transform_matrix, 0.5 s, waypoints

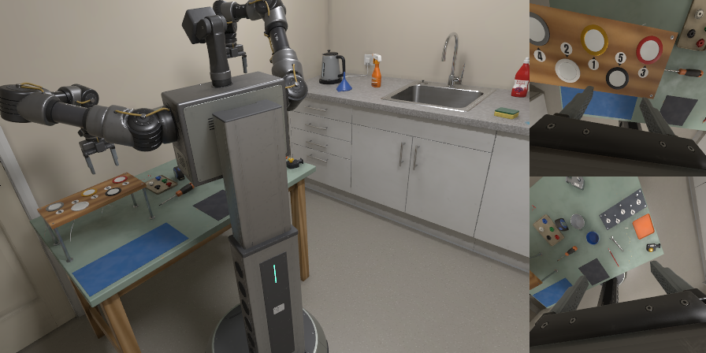R 563 -266 515, 0 0 -100, 0 -100 0, 110. L 436 394 292, 0 -1 -100, 20 -98 1, 83. Base. Camera -1017 415 870, 79 -39 -47, -49 -87 -10
right matrix: 1.000 -0.001 -0.001 0.563 -0.001 -1.000 -0.001 -0.266 -0.001 0.001 -1.000 0.515; gripper: 0.110
left matrix: 0.981 0.196 -0.003 0.436 0.196 -0.981 -0.006 0.394 -0.005 0.005 -1.000 0.292; gripper: 0.083
base: 0.000 0.000 0.000

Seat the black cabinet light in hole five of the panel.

right matrix: 1.000 0.000 -0.001 0.563 0.000 -1.000 -0.001 -0.265 -0.001 0.001 -1.000 0.515
left matrix: 0.981 0.196 -0.006 0.436 0.196 -0.981 -0.006 0.394 -0.007 0.004 -1.000 0.297
